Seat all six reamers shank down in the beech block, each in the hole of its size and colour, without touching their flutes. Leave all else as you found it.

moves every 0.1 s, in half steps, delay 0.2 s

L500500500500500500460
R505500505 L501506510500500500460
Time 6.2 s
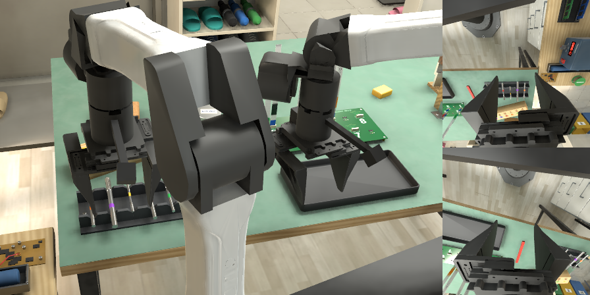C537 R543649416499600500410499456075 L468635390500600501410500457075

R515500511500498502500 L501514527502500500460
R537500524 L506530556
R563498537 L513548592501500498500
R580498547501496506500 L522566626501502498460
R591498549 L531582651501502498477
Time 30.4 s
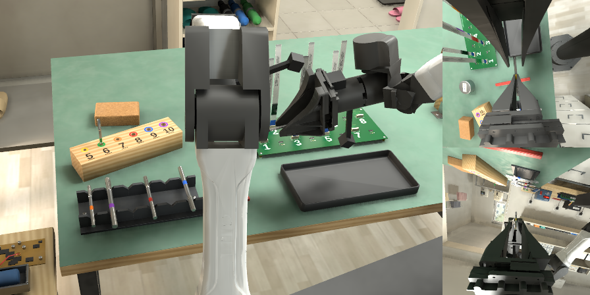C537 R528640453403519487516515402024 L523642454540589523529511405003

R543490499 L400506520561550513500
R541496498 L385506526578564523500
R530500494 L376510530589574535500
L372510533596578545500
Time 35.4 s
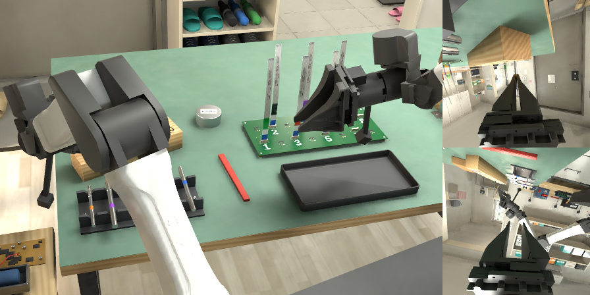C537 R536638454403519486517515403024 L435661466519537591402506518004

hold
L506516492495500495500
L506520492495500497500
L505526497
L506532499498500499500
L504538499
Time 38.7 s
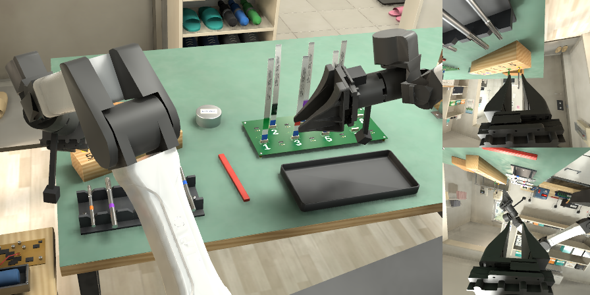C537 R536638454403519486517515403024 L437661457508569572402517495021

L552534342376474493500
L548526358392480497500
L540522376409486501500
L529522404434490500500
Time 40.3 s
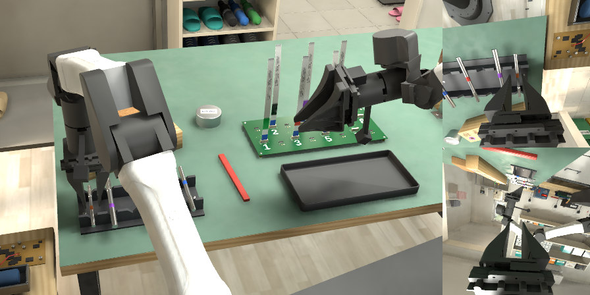C537 R536638454403519486517515403024 L446673429503600496406502466021

hold
L493504504503500503500
hold
L495498503500500502478
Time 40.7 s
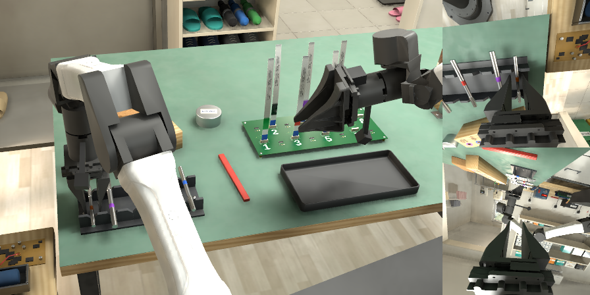C537 R536638454403519486517515403024 L446676429503600496406502466021

hold
L494498501500500502500
hold
L500500498
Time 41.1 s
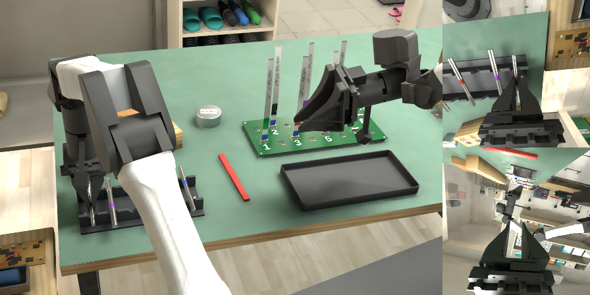C537 R536638454403519486517515403024 L445675430502600497406501466004

L501492496498500500500
L505478495497498503500
L504454507497492513500
L502428524501484527500
L494406557509472549500
L490398581518458570500
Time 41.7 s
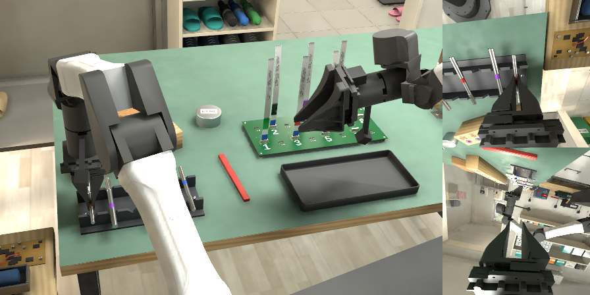C537 R536638454403519486517515403024 L446673431501600497406500466004

L486402599528444584500
L484408605540434591500
L481420610553426592500
L479432611565424591500
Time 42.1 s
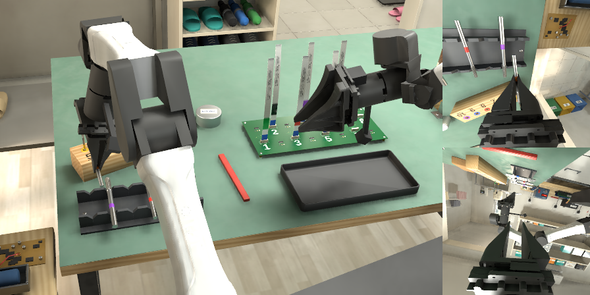C537 R536638454403519486517515403024 L447659443473596504415478452004

L477442613578424587500
L475452612588426585500
L476464614597428578500
L478472615603434573500
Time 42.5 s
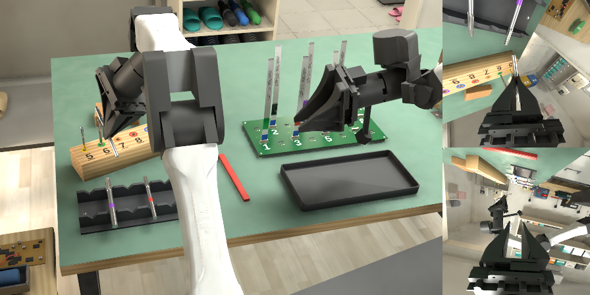C537 R536638454403519486517515403024 L449653457436576512444466424004

L479482604601442563500
L483494585590452551500
L483500562572464537500
L484504541552474526500
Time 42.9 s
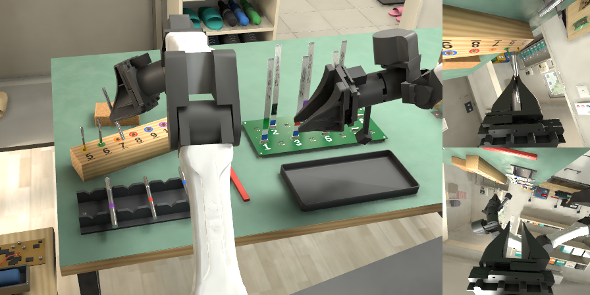C537 R536638454403519486517515403024 L449653471413547517475487404004

L484506527536482518500
L487506516
hold
hold
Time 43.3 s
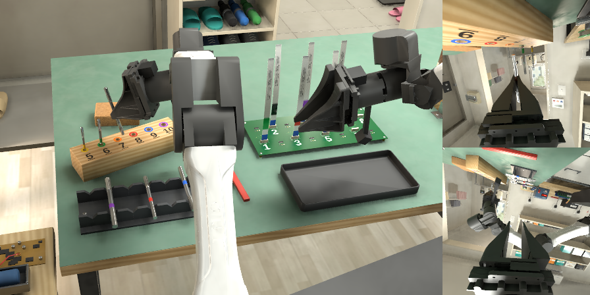C537 R536638454403519486517515403024 L447655477407533516486507401004

hold
hold
L494504500
L491508498500498502500
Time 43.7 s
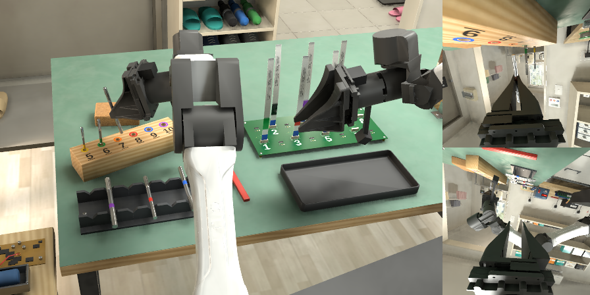C537 R536638454403519486517515403024 L447654478406531515487511401004

L489514499
L489518499
L490522501
L490524501498500500500
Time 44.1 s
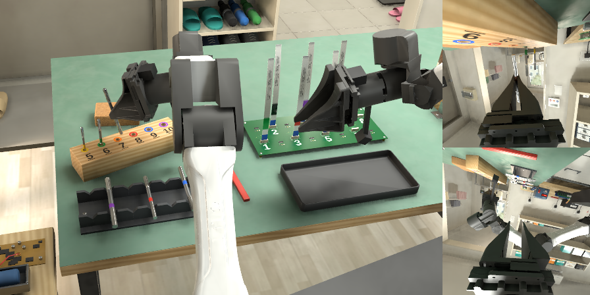C537 R536638454403519486517515403024 L446655478406531515488511401004

L492522502
L492520502
L494518501500502500500
hold
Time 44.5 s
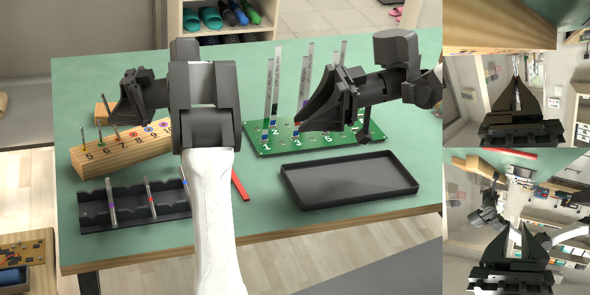C537 R536638454403519486517515403024 L445658478406531514488510401004

L496514501
hold
L500510498
hold
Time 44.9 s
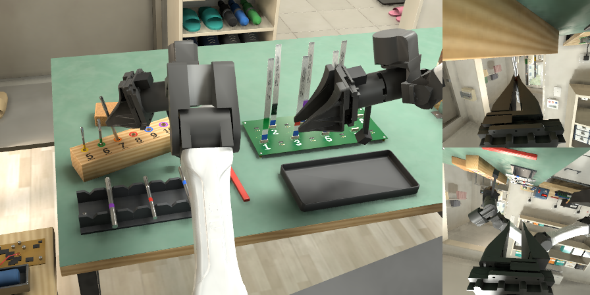C537 R536638454403519486517515403024 L444660478406530515488512401004

hold
L501510498496502499509
L503512495
L507514494493502498509
L513518493493502496509
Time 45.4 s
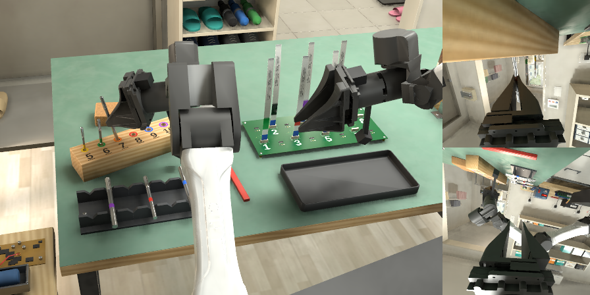C537 R536638454403519486517515403024 L444660478406530515488512401005

L521520495490504492509
L525520494
L528522495490504492509
L530524494490506492509
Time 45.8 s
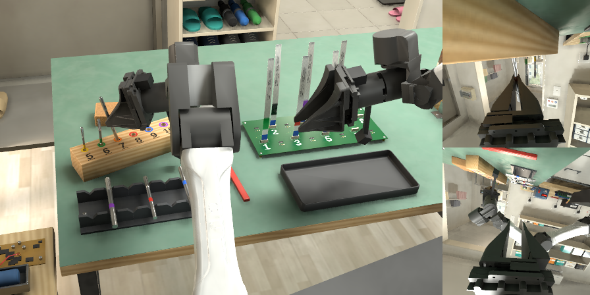C537 R536638454403519486517515403024 L445660478406529515488512401005

L526522495492504492509
L520520497492504494500
L514518498494504493509
hold
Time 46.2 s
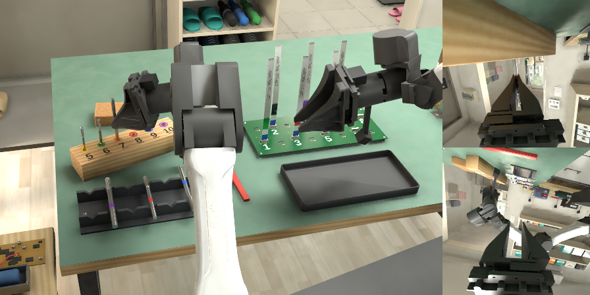C537 R536638454403519486517515403024 L448661478406531516487510401006

hold
hold
L506516499495502495500
L504518499497502495500
L501526498496500493500
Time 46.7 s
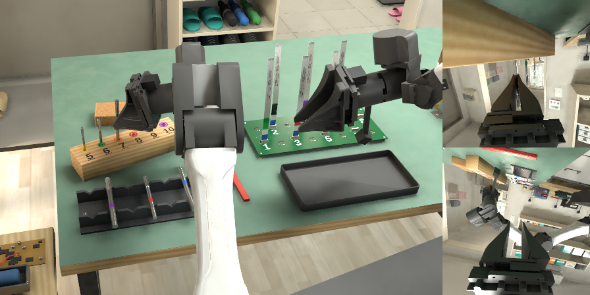C537 R536638454403519486517515403024 L449661478407532515487510401006

L499534494496500491500
L499544494495502487500
L502550493494502485500
L504548493494504485500
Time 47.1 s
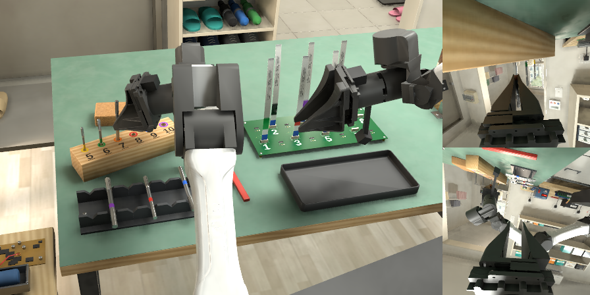C537 R536638454403519486517515403024 L448662478407533514488509401006

L506538492493502487500
L504528491494502491500
hold
L506524492
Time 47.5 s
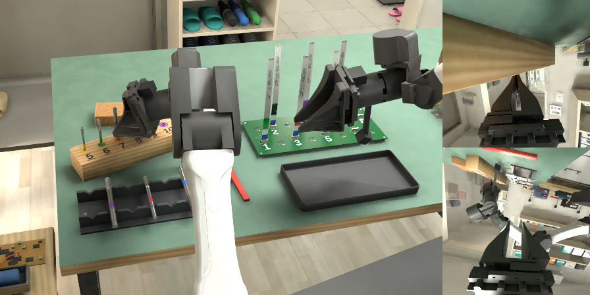C537 R536638454403519486517515403024 L448666478408537515488510401006

hold
L506522492492504494490
L505518495
L503512495492504494522
hold
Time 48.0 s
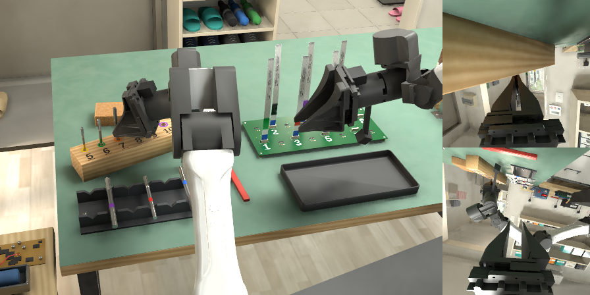C537 R536638454403519486517515403024 L447666478408537514488510401005

L501510496
L501508498495502495500
hold
hold
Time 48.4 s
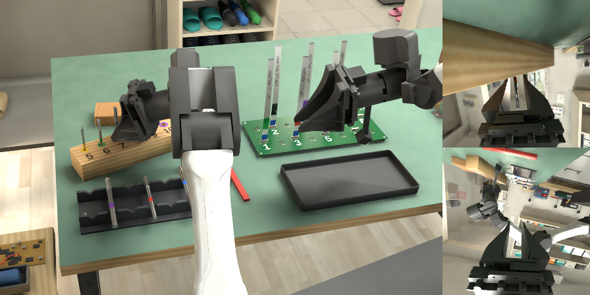C537 R536638454403519486517515403024 L447667477409538515488508401027

hold
hold
L510494499500500498500
L520480499500500498496
L537468492495504495500
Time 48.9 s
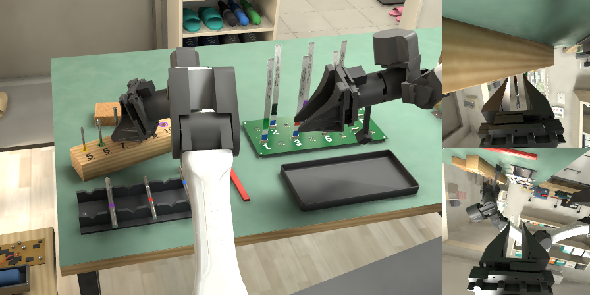C537 R536638454403519486517515403024 L448667477409539514488508401027

L548464479485508489500
L556468461465518478500
L555482442446530466500
L552502423427542451500
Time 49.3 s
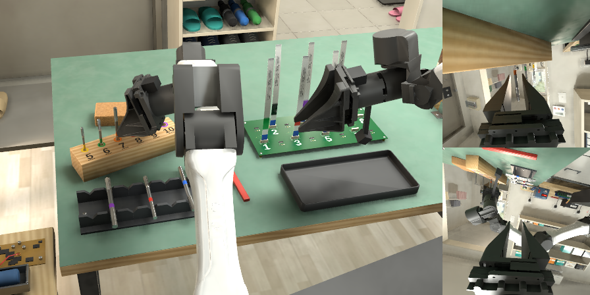C537 R536638454403519486517515403024 L452662477410541516485506401023

L550518407414554439500
L552524396409564428500
L555526387410570422500
L565524382416576414500
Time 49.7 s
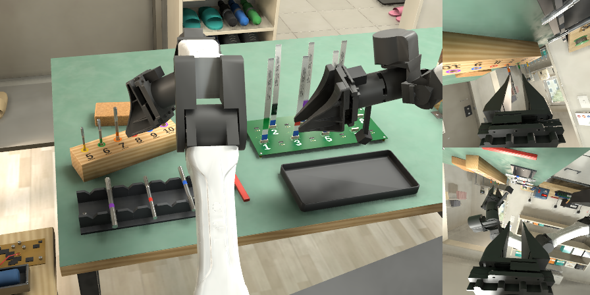C537 R536638454403519486517515403024 L457660469422560516469485406023

L569524381423580408500
L571522383434582403500
L572522386445580400500
L569520400462572407500
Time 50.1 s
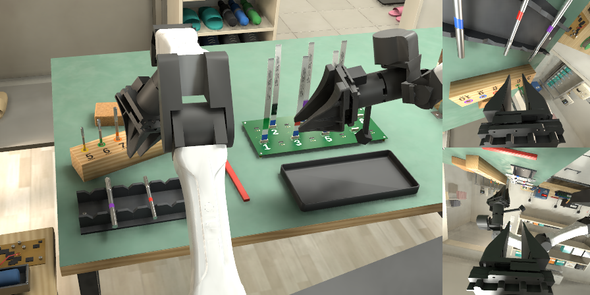C537 R536638454403519486517515403024 L462664455452587507436470430023

L562520418475560418500
L548518446488544437500
L533516475497530457500
L521510493
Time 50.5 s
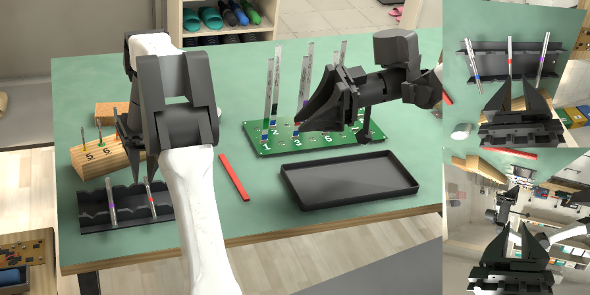C537 R536638454403519486517515403024 L469668440491599495410490457023

hold
hold
hold
L501506506503504497500
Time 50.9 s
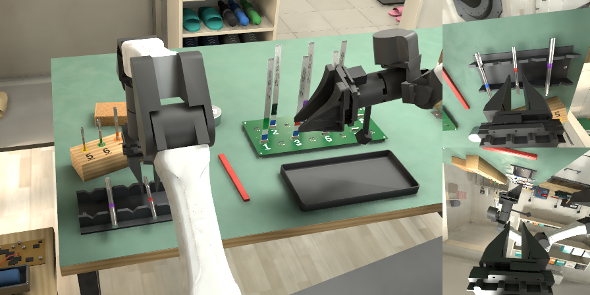C537 R536638454403519486517515403024 L472670438504600494406502466023

L500512508
L500522508
L501530506502502500500
L501532504
L501528504
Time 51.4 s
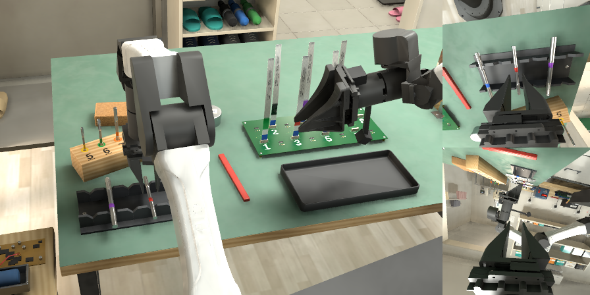C537 R536638454403519486517515403024 L472670439504600495406503467023

hold
hold
hold
hold
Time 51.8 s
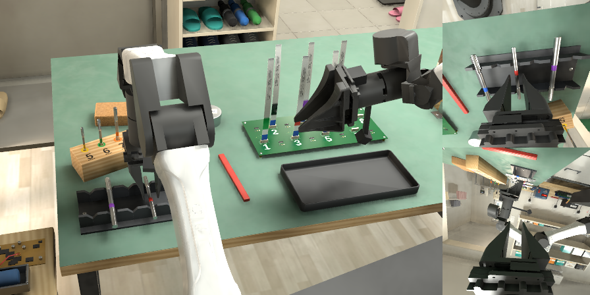C537 R536638454403519486517515403024 L472674438505600495406503467023

L500506502500500498477
hold
hold
hold
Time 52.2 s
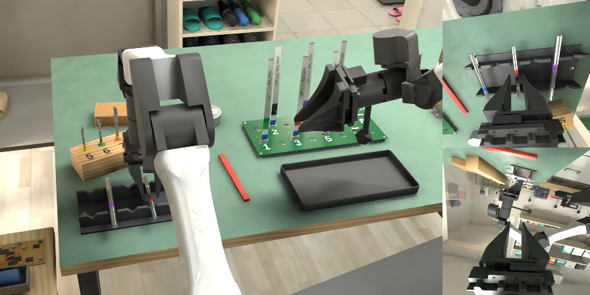C537 R536638454403519486517515403024 L472674439504600495406503467014

L502502501
L501490504502500501500
L498476509503500505500
L491458523511496518500
L480444542521490532500
L471436563531480550500
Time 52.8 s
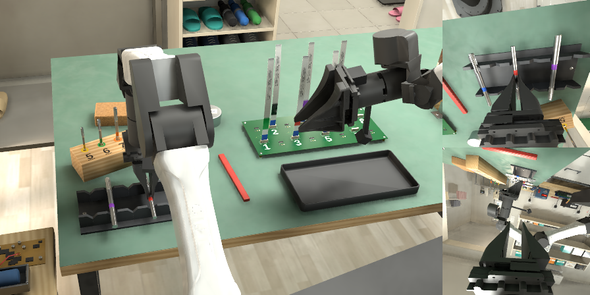C537 R536638454403519486517515403024 L472674439504600496406502467005

L457438583544470565500
L448440602555462577500
L440440619567454582500
L432436629579446581500
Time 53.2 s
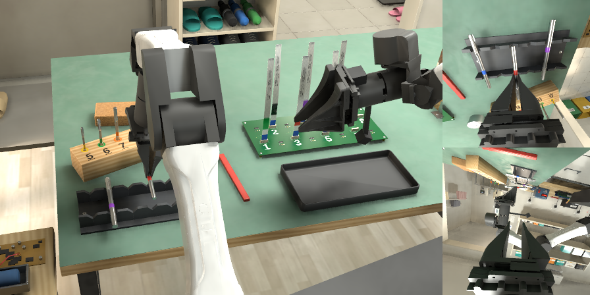C537 R536638454403519486517515403024 L470665446484598508408489462005

L429432634588442578500
L431430633595438573500
L435430632600436567500
L437426626604436558500
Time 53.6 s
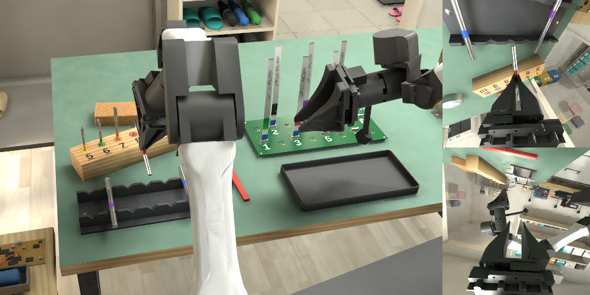C537 R536638454403519486517515403024 L465660460449582528425474440005

L443428616604438552500
L452442595593446540500
L461456572580454531500
L469472549559466522500
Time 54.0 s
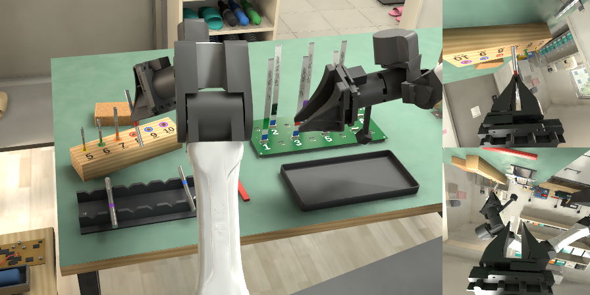C537 R536638454403519486517515403024 L459654476423550539448488415005

L478488528543476514500
L486498516
L492502508
hold
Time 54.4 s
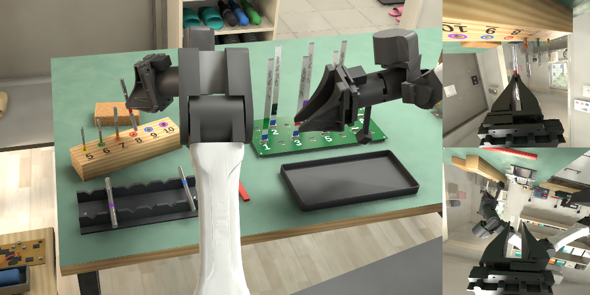C537 R536638454403519486517515403024 L455651483413532538462506408005

hold
L497498503
hold
hold
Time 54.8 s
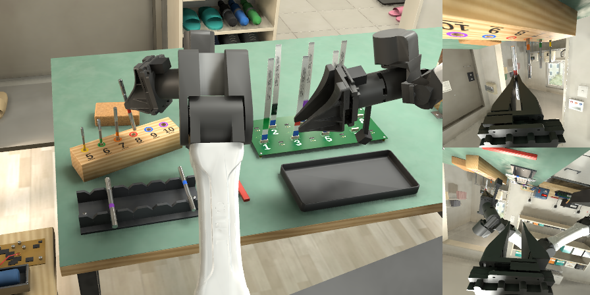C537 R536638454403519486517515403024 L455652484412530538464510407005

L498504500
L498508500
L496516501
L496520501502498501500
L494522501
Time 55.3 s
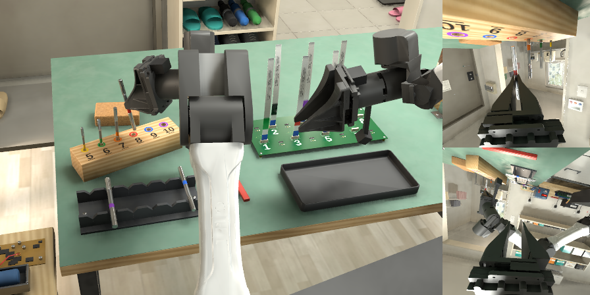C537 R536638454403519486517515403024 L455652484412530538464510407005

L494520501
L494516501
L494514500
L494514500
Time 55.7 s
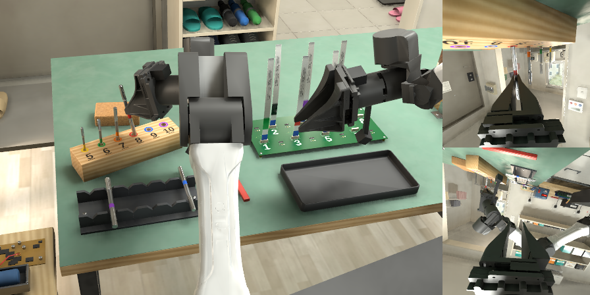C537 R536638454403519486517515403024 L454655484412529537464510407005

L496516499
hold
hold
hold
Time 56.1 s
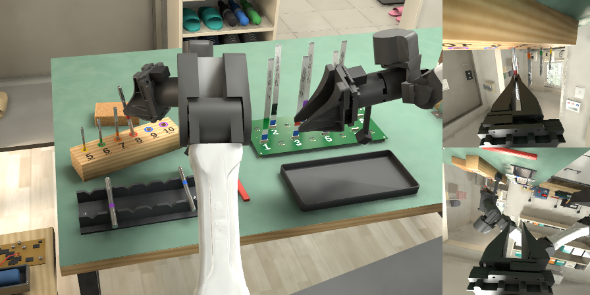C537 R536638454403519486517515403024 L453656484411528537465512407005

L500510498498500499509
L500512498
L505516495496500499509
L510520491493502498500
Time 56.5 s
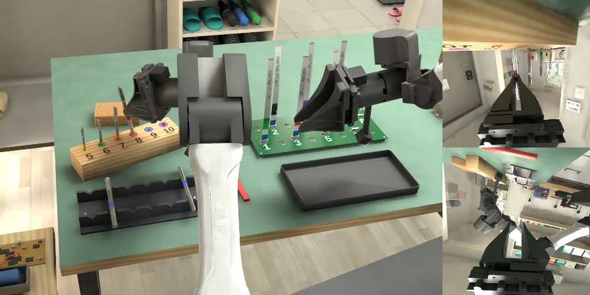C537 R536638454403519486517515403024 L453656484411528537465512407006

L518522489491502498500
L521524486489504497509
L527524485486506495500
L529524486
L526522487486506493509
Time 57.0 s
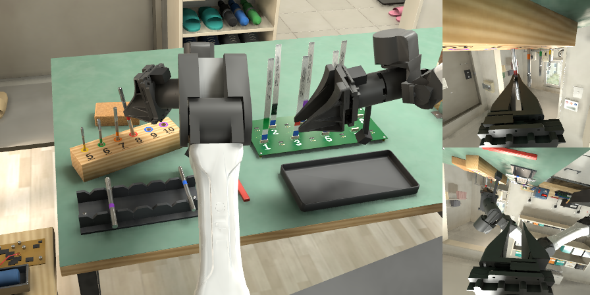C537 R536638454403519486517515403024 L454656484411527537465512407007

L518516491488506495500
L511508493
hold
hold
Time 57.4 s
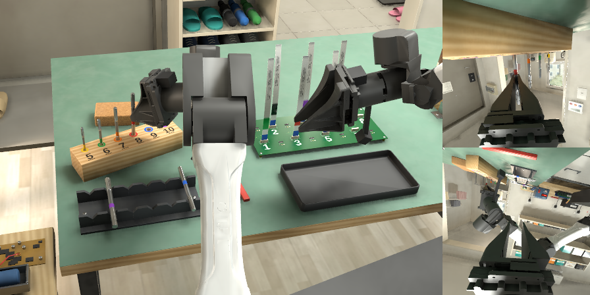C537 R536638454403519486517515403024 L458658483413530538463510408007

L504510493493502498500
L502518493
L502530491
L499542490491502496500
L501552489488502495500
L503558487
L505554488486502493500
L505548486
